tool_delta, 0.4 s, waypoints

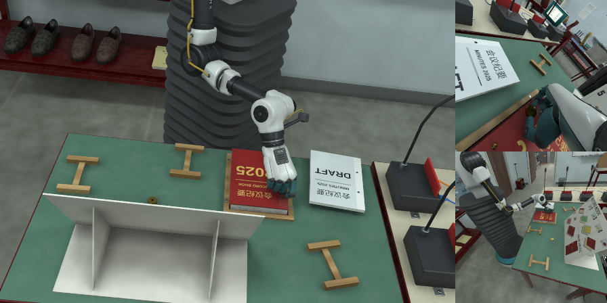R 245 968 955, 0 100 2, 41 2 -91, 9, tips 17 30 105, 18 65 107, 6 44 64, -10 41 57, -21 40 52. Base. Camera 991, 7 66 75, 99 -11 0

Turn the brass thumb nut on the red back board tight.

R501498500499501606491t500502499i501495498m500501499r499501499l500501499 B500500500
